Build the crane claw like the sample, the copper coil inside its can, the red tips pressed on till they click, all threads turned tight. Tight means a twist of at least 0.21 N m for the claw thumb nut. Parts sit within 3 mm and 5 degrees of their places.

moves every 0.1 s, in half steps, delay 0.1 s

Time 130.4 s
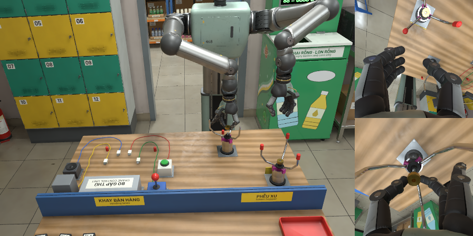C530 R550709580500600500424500565021t500480644i523584643m500518646r477579645e486603590 L600672547500600499405500469036t500528645i523474647m500474646r477474646e652574595

R500506503
hold
hold
hold
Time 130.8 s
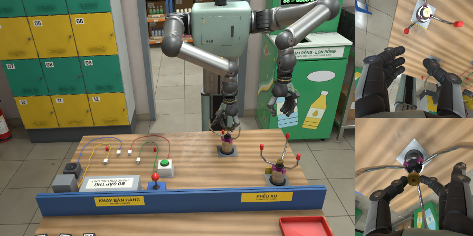C530 R550710580500600500424500565021t500480644i523584643m500518646r477579645e486604590 L601672547500600499405500469036t500528645i523474647m500474646r477474646e652574595

hold
hold
R496498504 L498498504
hold
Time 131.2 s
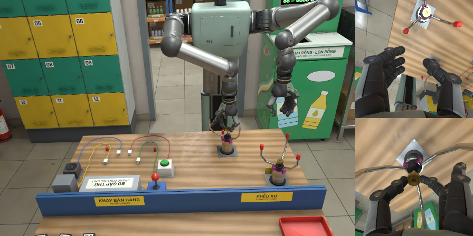C530 R550710580500600500424500565021t500480644i523584643m500518646r477579645e486604590 L601672547500600499405500469036t500528645i523474647m500474646r477474646e652574595

hold
hold
L497498503
R499502501 L497498503
R500504503499500501500
